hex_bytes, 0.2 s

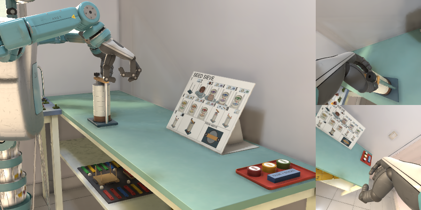R -107 174 1098, 0 100 0, 97 0 25, 21, tips 16 21 106, 17 72 107, 6 44 74. L -257 249 1845, 0 100 0, -32 0 -95, 43, tips 15 -18 125, 24 -76 126, 6 -76 126. Base. Camera 1273, 0 21 98, 100 0 0

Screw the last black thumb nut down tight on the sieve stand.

800800800800800800C5880080080080080080080080080080080080080980A7918BF800800800800800800800800800800800800
